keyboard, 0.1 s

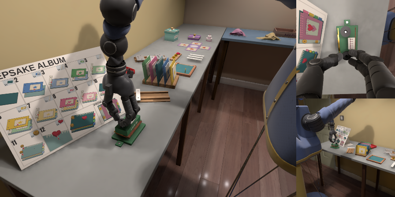R -92 415 524, 0 100 1, 86 0 -51, 15, tips 0 -19 176, 15 18 177, -15 19 177. Base. Camera 509, 1 54 84, 100 -1 0

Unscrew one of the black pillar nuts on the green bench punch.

> d1 s1 q11 x15
